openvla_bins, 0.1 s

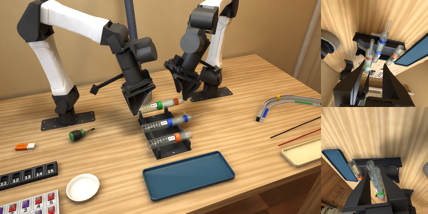R -93 12 853, 31 85 43, -34 -32 88, 30. L 77 -46 867, -46 81 37, 35 55 -76, 50. Camera 617, -1 -81 -59

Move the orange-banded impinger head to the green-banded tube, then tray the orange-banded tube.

129 121 140 128 128 127 68 125 138 120 130 129 126 169
